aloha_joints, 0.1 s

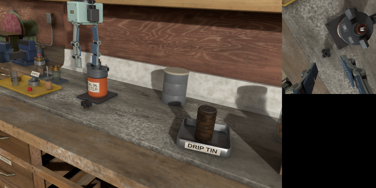R joints -16 34 22 90 -14 58 -60, 487 276 170, 0 0 -100, 98 21 0, 55. Torso joints 411. Base. Camera 197 -452 342, 55 76 -35, 82 -57 6
[-0.271, 0.592, 0.382, 1.578, -0.249, 1.019, -1.055, 0.40, 0.411, 0.000, 0.000, 0.000]

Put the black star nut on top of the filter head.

[-0.285, 0.634, 0.344, 1.668, -0.263, 0.885, -0.967, 0.40, 0.411, 0.000, 0.000, 0.000]
